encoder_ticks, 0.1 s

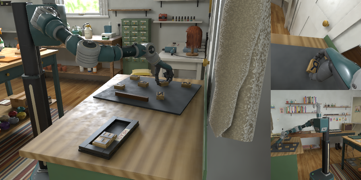R joints 58 42 -66 81 55 -49 17, 669 -164 31, 5 1 -100, 93 36 5, 48, tips 15 14 125, 24 76 126, 6 76 126, -10 41 66, -22 39 60. Torso joints 736. Base. Camera 428 -1354 429, 6 93 -35, 100 -7 -1
2708,2525,1300,2965,2676,1488,2247,48,15,14,125,24,76,126,6,76,126,-10,41,66,-22,39,60,736,0,0,2048

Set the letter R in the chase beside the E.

2717,2529,1304,2974,2681,1474,2247,33,15,21,124,23,74,126,6,74,125,-10,41,65,-21,39,59,736,0,0,2048
